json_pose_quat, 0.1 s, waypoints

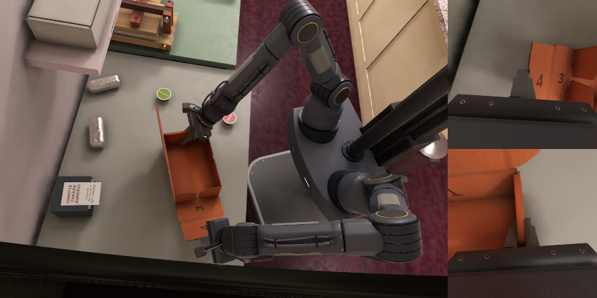R 585 -191 22, 56 7 -82, -7 -99 -13, 8. L 611 167 81, 29 -22 -93, -7 -98 21, 0. Base. Camera 739 267 1027, -26 -35 -90, -94 29 15
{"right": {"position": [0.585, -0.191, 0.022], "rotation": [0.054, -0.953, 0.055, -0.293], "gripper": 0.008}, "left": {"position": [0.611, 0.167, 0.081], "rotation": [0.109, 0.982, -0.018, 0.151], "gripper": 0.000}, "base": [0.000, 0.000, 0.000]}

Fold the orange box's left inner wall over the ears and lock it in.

{"right": {"position": [0.587, -0.191, 0.018], "rotation": [-0.001, -0.955, 0.041, -0.295], "gripper": 0.000}, "left": {"position": [0.609, 0.143, 0.086], "rotation": [0.110, 0.982, -0.018, 0.150], "gripper": 0.040}}
